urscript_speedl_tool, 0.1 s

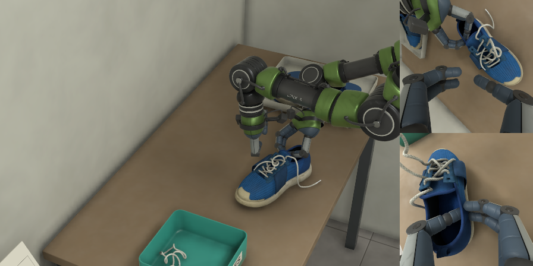R 223 1160 1479, -57 75 -33, -48 1 88, 1, tips 0 -11 128, 12 4 129, -12 9 132. L 149 1054 1420, 22 85 47, -13 51 -85, 21, tips 0 21 129, 12 -16 130, -12 -19 131. Base. Camera 1213, -1 59 81, 100 1 0

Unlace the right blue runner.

speedl(in_tool([0.000, 0.000, 0.000, 0.00, 0.00, 0.00]), a=5) # right
rq_move(255) # right
set_thumb([0.000, 0.000, 0.000]) # right
set_index([0.000, 0.000, 0.000]) # right
set_middle([0.000, 0.000, 0.000]) # right
speedl(in_tool([-0.005, -0.026, -0.061, 0.01, -0.03, 0.11]), a=5) # left
rq_move(186) # left
set_thumb([0.000, 0.000, 0.000]) # left
set_index([0.000, 0.000, 0.000]) # left
set_middle([0.000, 0.000, 0.000]) # left
set_base([0.000, 0.000, 0.00])
